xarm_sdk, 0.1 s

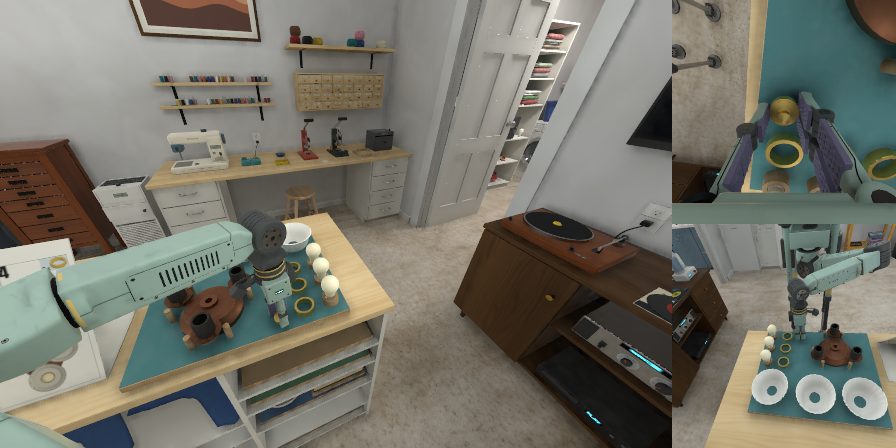R 611 -20 48, 0 -1 -100, 98 21 0, 32. Base. Camera 240 -30 529, 79 -29 -54, -34 -94 0
arm.set_servo_cartesian([611.1, -20.1, 48.0, -179.9, 0.4, 101.8])
arm.set_gripper_position(226)
base.move(0.0, 0.0, 0.0)

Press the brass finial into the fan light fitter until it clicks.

arm.set_servo_cartesian([611.1, -20.1, 48.1, -180.0, 0.5, 101.8])
arm.set_gripper_position(172)
base.move(-0.1, 0.1, 0.0)
